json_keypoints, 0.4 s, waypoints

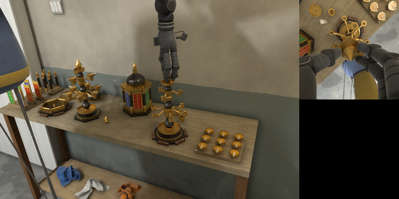R 664 -212 297, 0 0 -100, -56 -83 0, 29, tips 0 -27 176, 15 26 178, -15 25 178. Camera -69 -799 643, 65 62 -44, 67 -74 -6
{"arm": {"points": [663.9, -212.2, 417.0, 678.0, -192.0, 297.0, 650.2, -232.8, 297.0], "thumb": [0.0, -26.5, 176.3], "index": [15.2, 25.6, 177.5], "middle": [-15.2, 25.1, 177.9]}}

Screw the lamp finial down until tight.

{"arm": {"points": [662.0, -211.4, 417.4, 656.9, -187.4, 297.4, 667.5, -235.3, 297.4], "thumb": [0.0, -26.6, 176.2], "index": [15.2, 24.8, 177.4], "middle": [-15.2, 24.4, 177.8]}}
